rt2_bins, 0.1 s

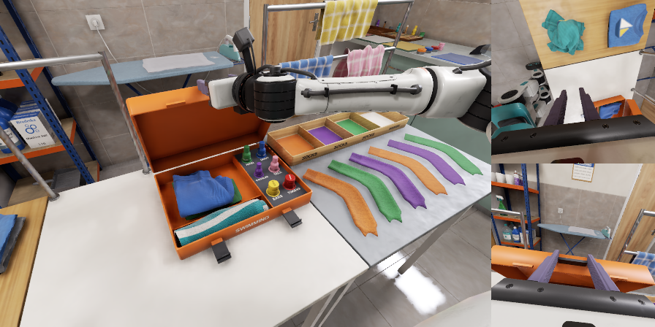R 677 -195 1158, 97 5 -23, 5 -100 0, 70. L 354 355 1111, 14 -26 -96, 99 2 14, 31. Base. Head -24 40. Camera 149 -35 1360, 70 -31 -64, -41 -91 0

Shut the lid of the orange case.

0 126 128 128 128 127 128 126 128 128 128 128 128 128 193 128 128 128 128 128
